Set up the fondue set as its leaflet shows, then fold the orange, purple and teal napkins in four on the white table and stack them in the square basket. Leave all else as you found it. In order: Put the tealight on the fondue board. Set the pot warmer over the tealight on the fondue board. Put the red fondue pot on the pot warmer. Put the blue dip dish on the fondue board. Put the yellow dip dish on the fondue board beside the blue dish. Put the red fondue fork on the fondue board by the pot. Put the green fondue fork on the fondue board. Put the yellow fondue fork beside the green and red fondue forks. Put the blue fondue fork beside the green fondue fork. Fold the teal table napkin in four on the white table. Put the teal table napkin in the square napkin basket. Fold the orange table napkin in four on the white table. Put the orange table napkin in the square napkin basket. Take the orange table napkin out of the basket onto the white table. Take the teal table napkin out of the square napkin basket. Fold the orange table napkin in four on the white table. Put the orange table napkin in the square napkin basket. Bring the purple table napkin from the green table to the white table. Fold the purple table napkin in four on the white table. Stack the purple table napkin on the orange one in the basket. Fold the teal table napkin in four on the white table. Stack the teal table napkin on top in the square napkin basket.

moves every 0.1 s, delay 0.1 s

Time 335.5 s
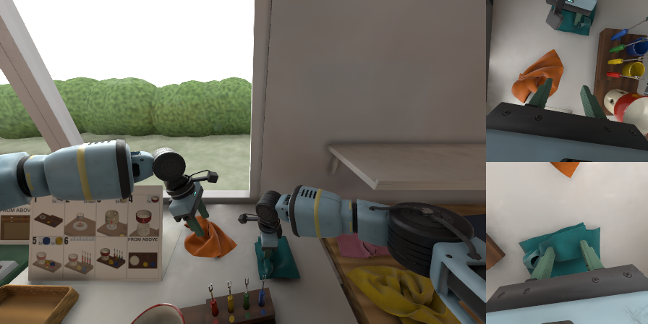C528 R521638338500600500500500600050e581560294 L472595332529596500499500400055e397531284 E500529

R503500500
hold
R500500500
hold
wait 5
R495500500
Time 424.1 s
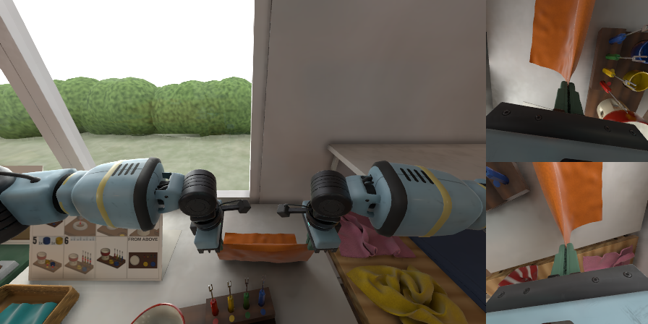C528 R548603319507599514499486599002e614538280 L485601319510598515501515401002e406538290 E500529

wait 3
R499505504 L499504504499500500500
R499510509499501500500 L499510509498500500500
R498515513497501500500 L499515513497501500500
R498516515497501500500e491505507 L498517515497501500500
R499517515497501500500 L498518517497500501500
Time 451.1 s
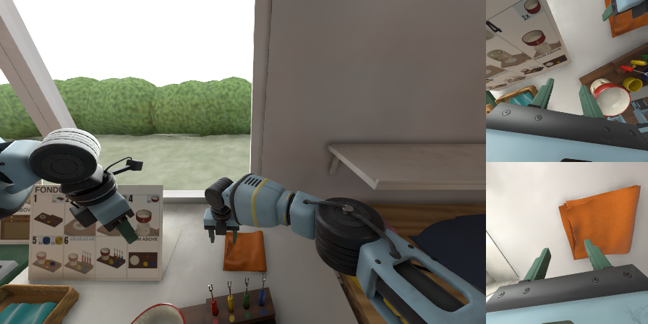C528 R484626340497600500600503498065e547556295 L432579312500599512582506444050e371531260 E500529

R513487500
R505495500
R500500500500500500500
hold
hold
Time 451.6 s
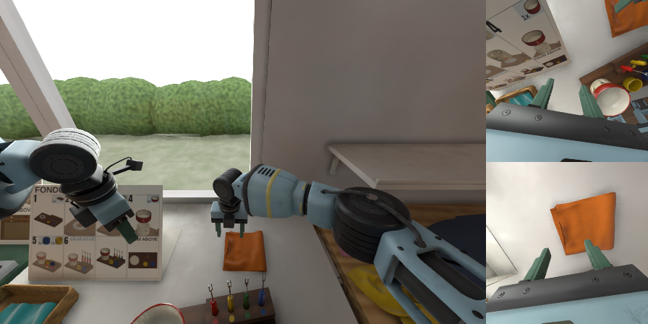C528 R489620340497600500600503498065e554553296 L432579312500599512582506444050e370531260 E500529

hold
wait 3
R510495498500498500497 L502500501500499500500
R520489497501495499496e524489502 L504500503500498499500
R531484496501493499500e534484502 L509501505500498499500
R536482494501491499500 L512502507500497498500
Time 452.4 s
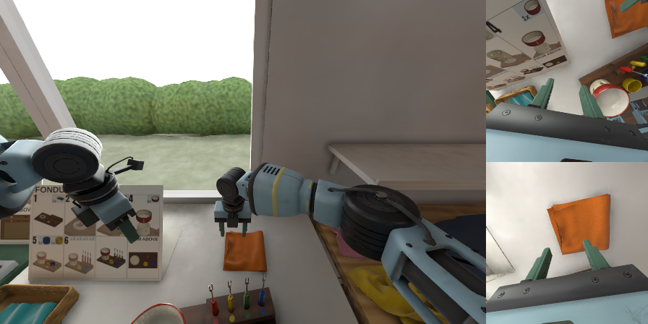C528 R493618339497600501600503501061e559551297 L433579313501599512583506445050e371531260 E500529

R538481493501490499500 L514503507500497498500
R539480492501490499495 L516503508500497498500e510496511
R538481491501490498500 L518503509500497498500e512496513
R538482490501490498500 L520503509500497498500e514495514
R538483488501489499500 L522505509500497498500e515499516
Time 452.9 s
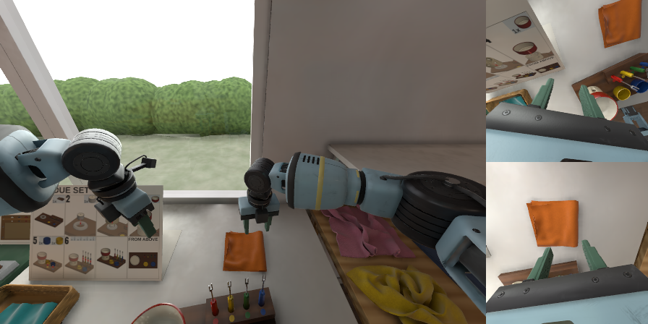C528 R513608335499600504598500519056e581543296 L441580317504599512586503449050e376530266 E500529

R538481487501489499497 L524504510500496499500e518499518
R537483485501489499500 L528507510500495499500e521500521
R536483484501489499500 L532508511500494499500e525498522
R536484483501489499500 L536510512500494499500e529499523
R536483483500489499500 L538511512500495499500e533501524
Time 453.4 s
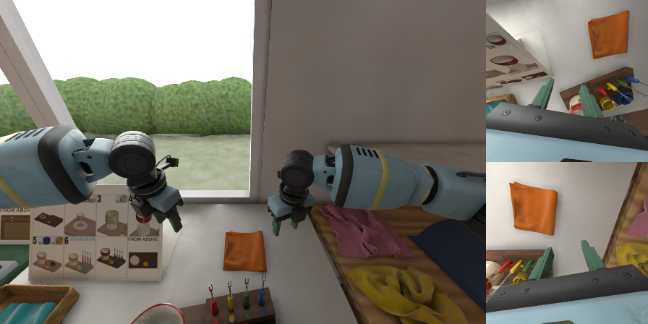C528 R533598328500600507592498539053e602538288 L455583323505599512590501457050e386529276 E500529

R534484483500489499500 L539512512500495499500e533502522
R532486483500489499497 L539513512500495499500
R531487482501490499497 L540513512500495499500
R530488482501490499500 L539515511500495499500
R530489482501490499500 L539516511500495499500
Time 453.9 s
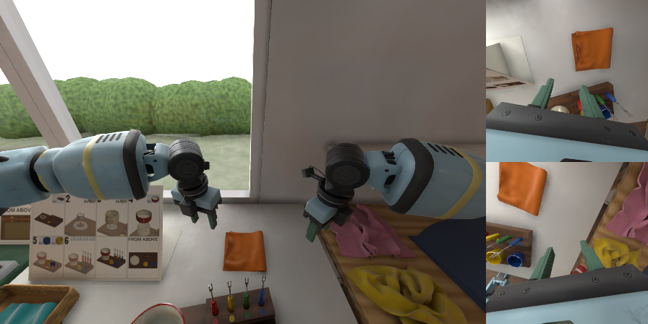C528 R550591320500600508583496555050e619535276 L474589329505599512594499465050e405531288 E500529

R530490481500490499500 L538517511500495499500e537507513
R530492480500490499500 L537520511501494500500
R531493480500492499500 L535523510501492500500
R530495480500496499500e522501469 L532527509500491500500
R528495480 L529529508500491501500
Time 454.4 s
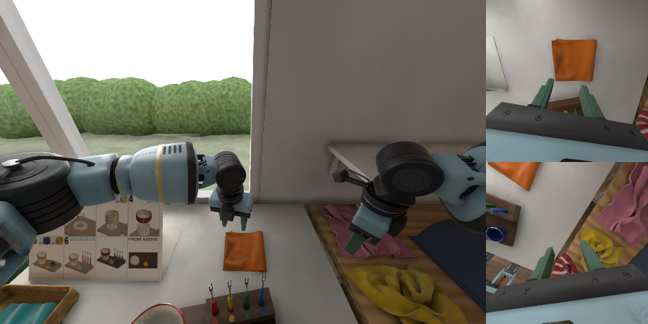C528 R568585309500599510571493571050e633536260 L496601335504599512597499477050e425536295 E500529

R526496481 L527532507500492501500
R524496482 L525534507501492501500e533518501
R522498483 L522536506501491501500e532519499
R520499483 L520535505501492501500e529521497
R514500487 L515528504500494500500e523519497
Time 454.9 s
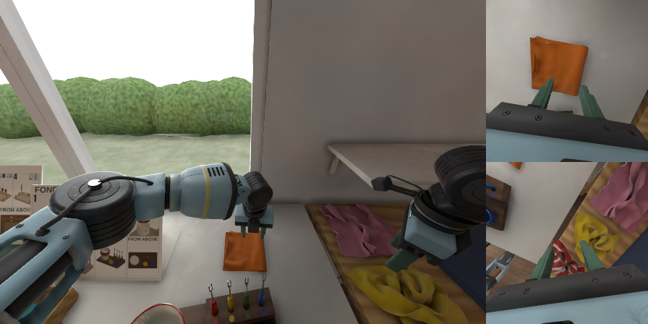C528 R582582298500599510570493571050e641538244 L510618339500599512600501493050e444547297 E500529

R509500492 L510519502500496500500
R504499496 L504508502
L501503500
R500500500
hold
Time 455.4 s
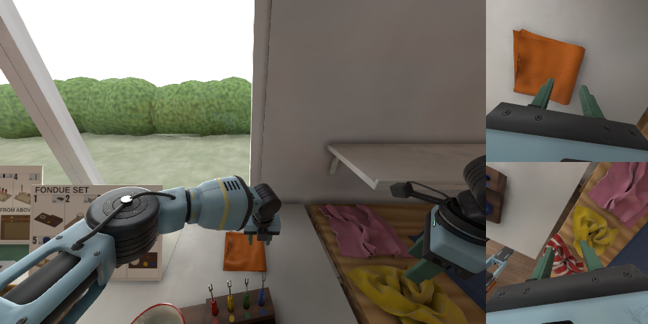C528 R587582294500599510570493571050e644540238 L515627340499599512600501500050e452553296 E500529

hold
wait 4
L501505501
L501509501
L502514500
L503516501
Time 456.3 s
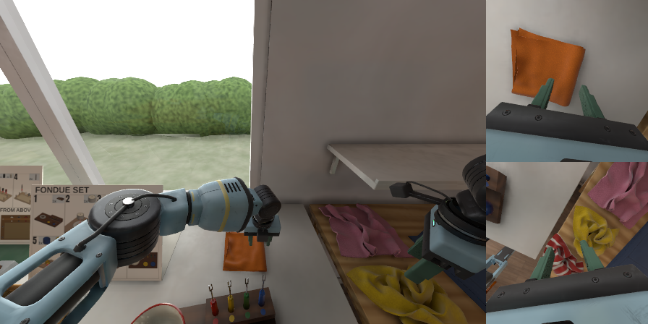C528 R587582294500600510570493571050e644540238 L515629340499599512600501500050e452554296 E500529

L503518501500500501500
L503516501
L502513500
L501508500
L500504501
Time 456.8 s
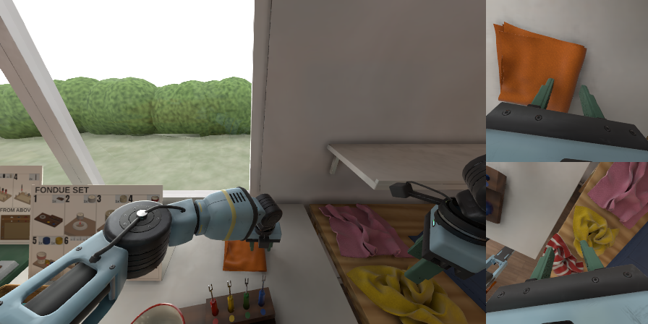C528 R587582294500600510570493571050e644540238 L516637341498599512600502500050e456560294 E500529

hold
hold
hold
L500500500500500500492
hold
hold
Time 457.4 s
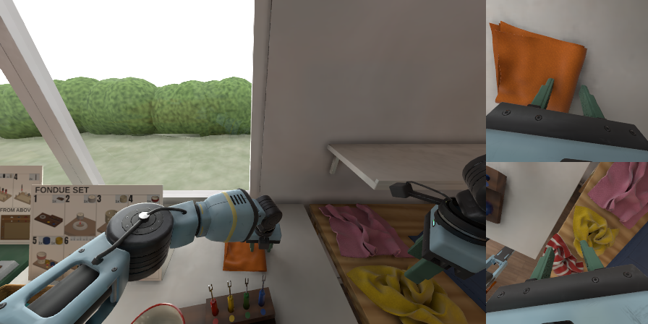C528 R587582294500600510570493571050e644540238 L516638341498599512600502500044e456560294 E500529

hold
L500500499500500500493
hold
hold
hold
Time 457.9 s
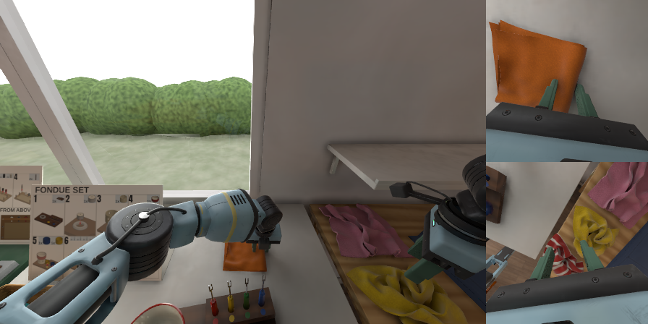C528 R587582294500600510570493571050e644540238 L516638341498599512600502500035e456560294 E500529

L500500501500500500493
hold
hold
hold
L500500500500500500492
hold
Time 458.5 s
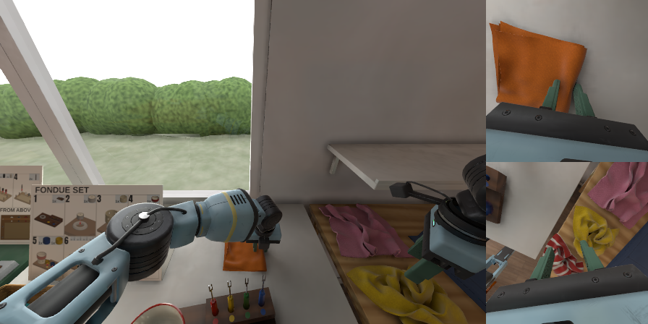C528 R587582294500600510570493571050e644540238 L516638341498599512600502500028e456561294 E500529

hold
hold
L500500500500500500494
hold
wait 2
L500500500500500500493
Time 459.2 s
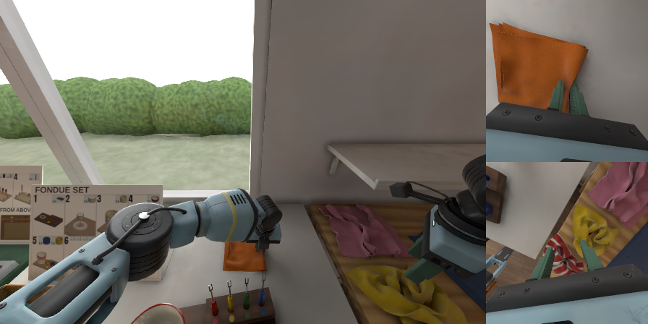C528 R587582294500600510570493571050e644540238 L516638341498599512600502500014e456561294 E500529

L500500500500500500493
hold
hold
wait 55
L498496499
L496489499
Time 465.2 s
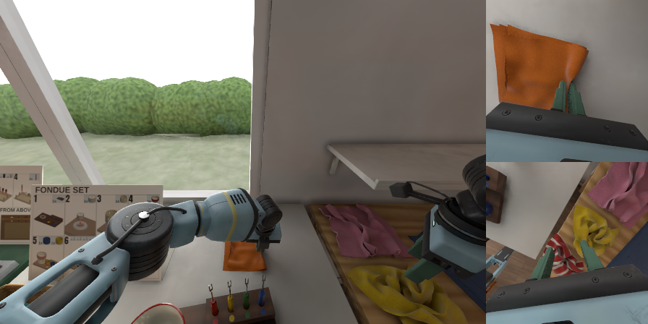C528 R587582294500600510570493571050e644540238 L516638341498599512600502500006e456560294 E500529

L494482500e491485504
L494477500500500500495
L492475500
L491476499
L490477499
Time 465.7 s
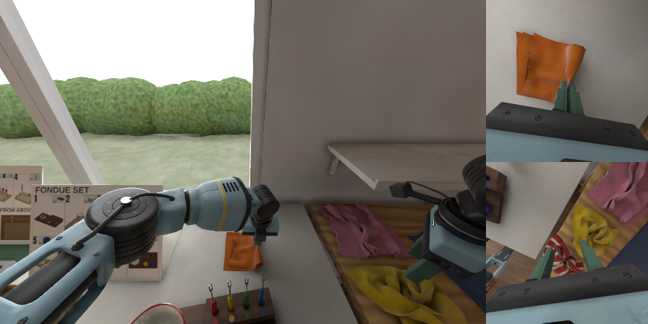C528 R587582295500600510570493571050e644540238 L513627341498599512600502500003e451553296 E500529

L490477498
L489477498
L488477498e485483501
L488478497e487483501
L488478496
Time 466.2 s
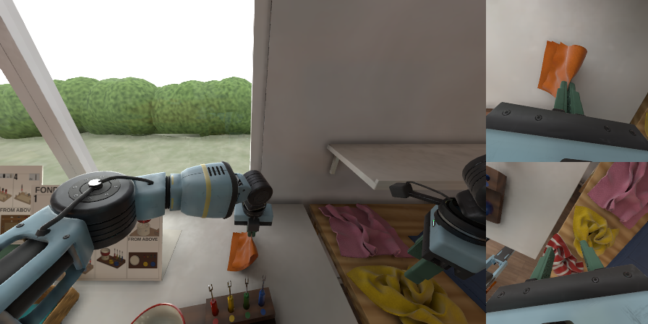C528 R587582294500600510570493571050e644540238 L507614340498599513600502500003e443545297 E500529

L489478496
L489478496
L489478496499500500500
L490477495
L491477495499500500500
